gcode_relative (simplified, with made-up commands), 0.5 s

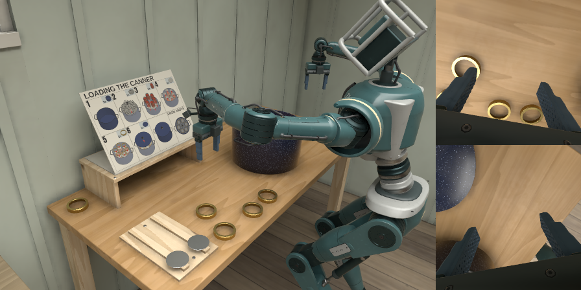R 440 -401 250, -1 0 -100, -75 -66 1, 80. L 475 379 180, 0 -1 -100, 0 -100 1, 79. Base. Camera -249 1210 765, 56 -69 -45, -77 -64 1

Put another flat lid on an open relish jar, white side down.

T2 G91 G1 X-49.7 Y123.1 Z-38.6
